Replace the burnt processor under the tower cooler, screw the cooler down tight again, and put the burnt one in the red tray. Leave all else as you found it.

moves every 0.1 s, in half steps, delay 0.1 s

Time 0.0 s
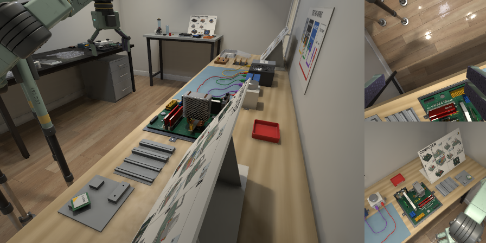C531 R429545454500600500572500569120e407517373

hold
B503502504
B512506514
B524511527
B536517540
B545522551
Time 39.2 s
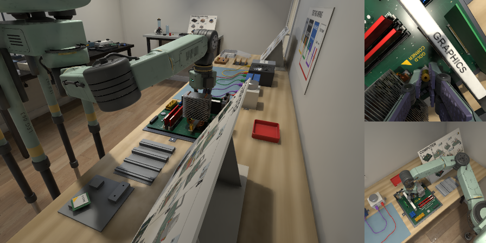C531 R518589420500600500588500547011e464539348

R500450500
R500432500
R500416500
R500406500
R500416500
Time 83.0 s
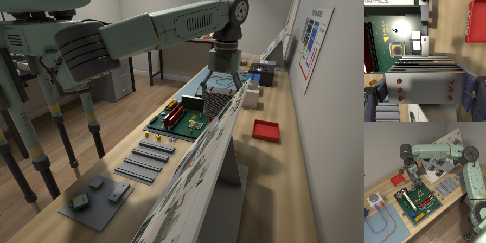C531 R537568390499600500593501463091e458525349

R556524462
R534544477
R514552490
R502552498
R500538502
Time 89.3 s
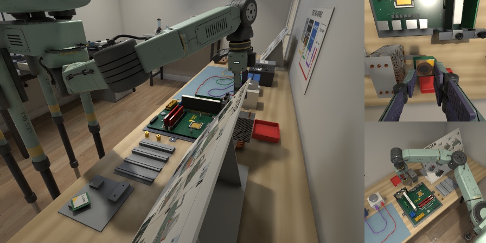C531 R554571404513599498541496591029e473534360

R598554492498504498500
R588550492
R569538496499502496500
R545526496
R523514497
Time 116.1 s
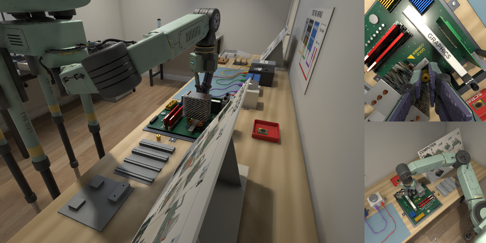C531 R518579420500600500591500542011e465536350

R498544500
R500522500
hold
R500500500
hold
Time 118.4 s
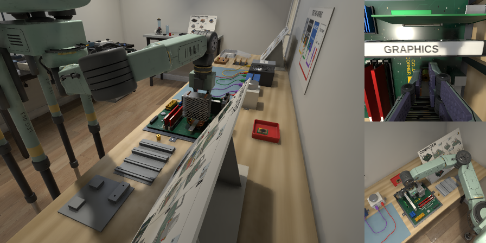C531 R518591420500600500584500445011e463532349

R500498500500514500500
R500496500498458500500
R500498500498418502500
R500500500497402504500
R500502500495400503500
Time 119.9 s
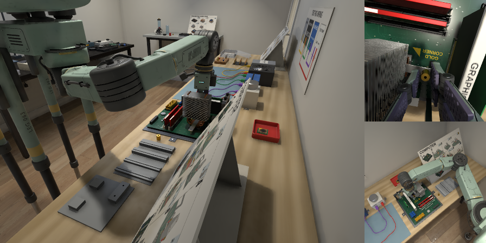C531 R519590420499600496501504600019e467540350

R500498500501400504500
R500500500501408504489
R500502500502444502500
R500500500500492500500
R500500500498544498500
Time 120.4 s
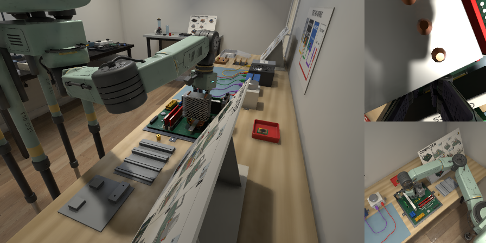C531 R519590420498600496435502576012e467542350

R500500500499586496500
R500500500499606496500
R500500500499608496497
R500500500497610493497
R500500500497608493497
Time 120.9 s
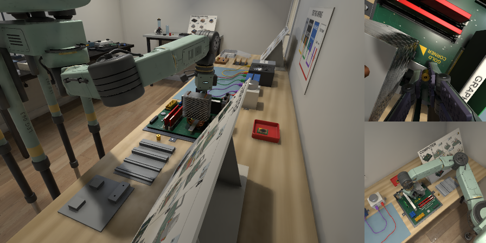C531 R519590420498600496513504599011e466535351

R500500500497608495500
R500498502497610495500
R500498502497608493500
R500498502497606493500e496488501
R500498502497608493500
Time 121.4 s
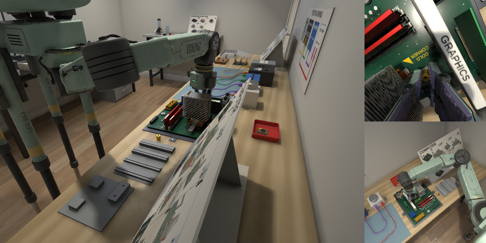C531 R518590420498600496591503542011e464529352

R502498500499610496500e499492504
R502498500499610494500e502508498
R502498502497608493500
R502498502497608493500e502498502
R502498500497602493508e502506498
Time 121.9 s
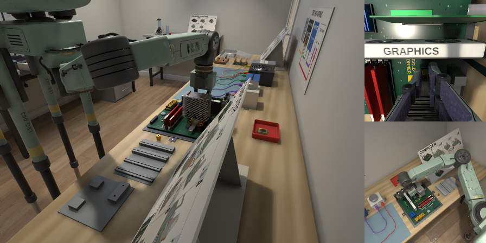C531 R518591421498600495583499444011e464529352

R502498500499562496500
R500498500500512498500
R498500500500454502500
R500502500501412504500
R500502500501396504500
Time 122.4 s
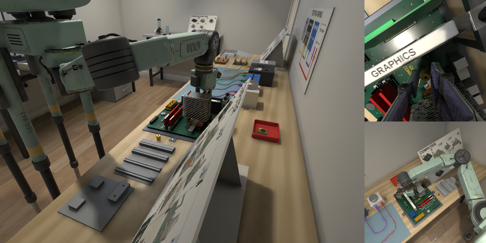C531 R518590421498600495575498433019e465532351

R500500500501392504500
R498500500501392506500
R500500500501390506500
R500500498501392504500
R500500498501392504500
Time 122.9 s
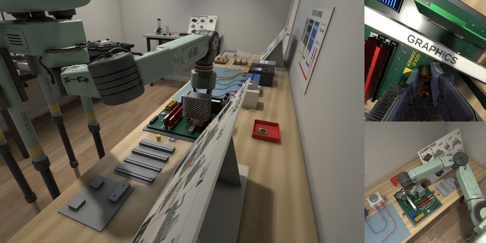C531 R518590421498600495596503527019e467539350

R500500500501390504500e500496502
R500500500501392506500
R500500498501392506500
R502500500501394504500e500500500
R502502500501394504500e496482501
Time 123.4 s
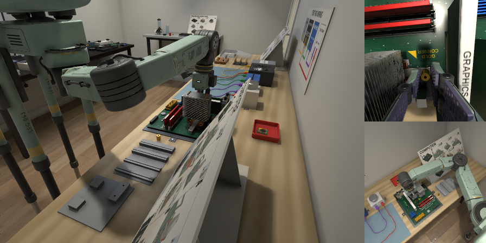C531 R519590420498600495526505597019e467540350

R500500500501392506500
R500500500501392506500
R502500500501402504489
R500500500502440502500
R500500500500486500500
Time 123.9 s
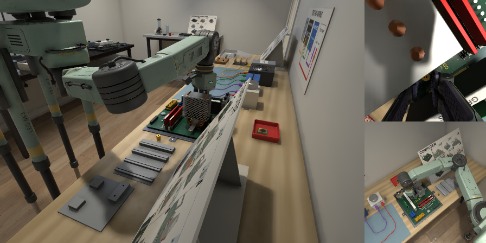C531 R519590420498600495437503577014e468543350

R500500500498544498500
R500500500499588496500
R500500500499606496500
R500500500499608496500
R500500500497608493500
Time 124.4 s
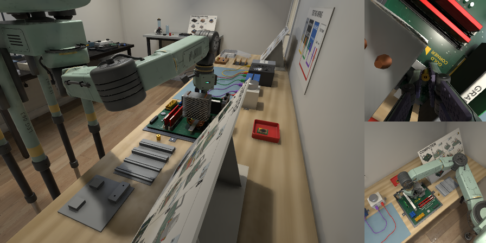C531 R519590420498600496492504600011e466538351

R500500500497608493500
R500500502497608493500
R500500502497608495500
R500500502497608495500
R500500502497608493500
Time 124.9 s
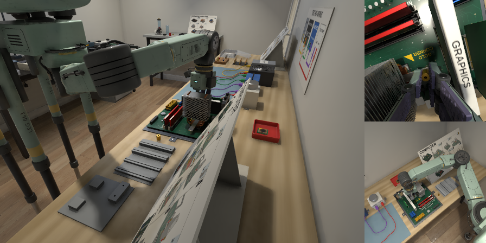C531 R518590420498600496580504559010e464531352

R500500502497610493500e498492502
R502500500499608496500
R502498500499608496500e500494502
R502498502497610493500e502506498
R502498502497608493500
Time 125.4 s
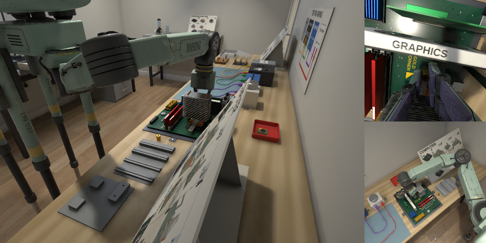C531 R518591421498600496593501462010e464529352

R502498502497602493500e500494502
R502498500499564496500
hold
hold
R500498500498500498500
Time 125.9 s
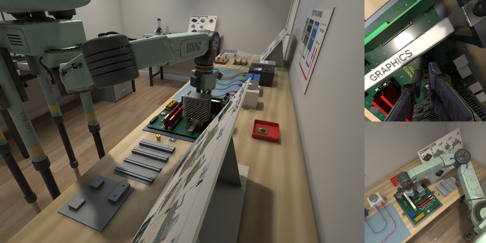C531 R518591421498600496556498417010e464529352

hold
hold
hold
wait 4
R502496500500498500508
R500496500500488500500
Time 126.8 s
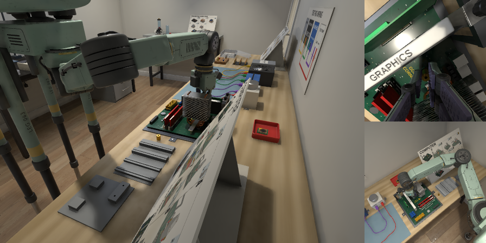C531 R519590421498600496556497417012e464528352

R500498500500452502500
R500502500499414504500
R500502500501398504500
R500500500501392506500
R498500498501390506500
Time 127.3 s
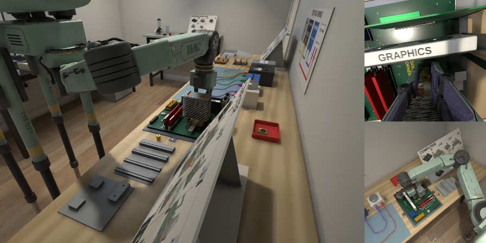C531 R519590421499600495594500467019e466534351

R500500500501390506500
R500502500501392504500
R500500500501394504500
R500500500501392506500e498500498
R500500500501390506500
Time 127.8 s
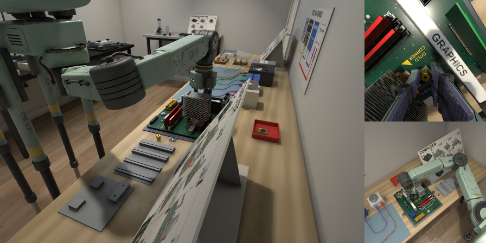C531 R519590420499600495577504563019e467539351

R500500500501390506500
R502500500503392505500e498496500
R502502498501394504500e494484499
R500500498501392504500
R500500502501390506500
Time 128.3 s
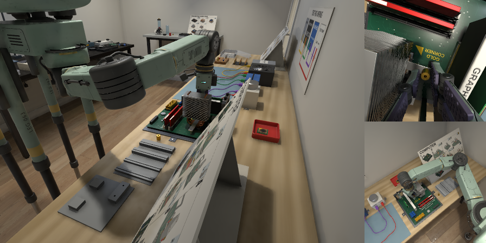C531 R519590420499600495486505599019e467540350

R502500500501400504489
R500500500502436502500
R500500500500488500500
R500500500498544498500
R500500500499588496500
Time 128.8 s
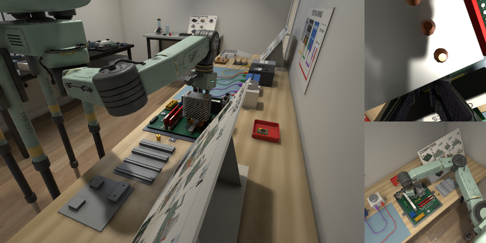C531 R519590420499600495439503580012e467542350

R500500500499606496500
R500500500499608496500
R500500500497610495500
R500500500497608493500
R500500500497606493500
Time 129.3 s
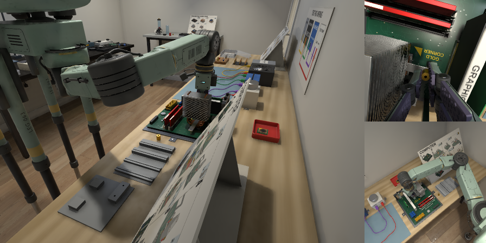C531 R518590420498600495533505594011e466535351

R500500502497606493500
R500500502497610495500
R500500500499608496500
R500500500499608494500e497488504
R502500502497608493500e500494502
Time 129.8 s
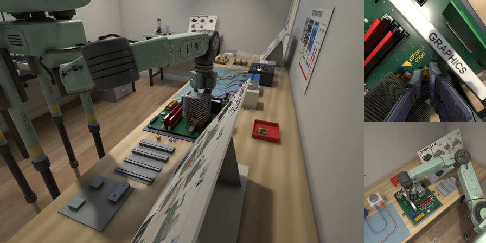C531 R518590420498600496598503522010e464529352

R502500502497608493500e499490504
R502500502497610493500e502502500
R502500500499608494500
R502500500499598496508e498494502
R502500500499560496500
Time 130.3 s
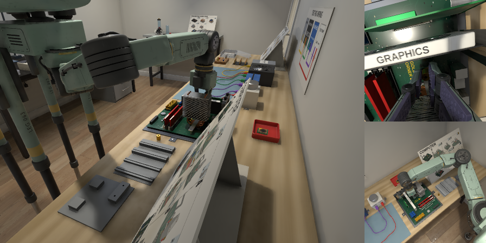C531 R518590421498600496571498429010e464528352

R500498500498512498500e502506498
R500498500500456502500
R500500500501412504500
R500502500501394504500
R498500500501392504500
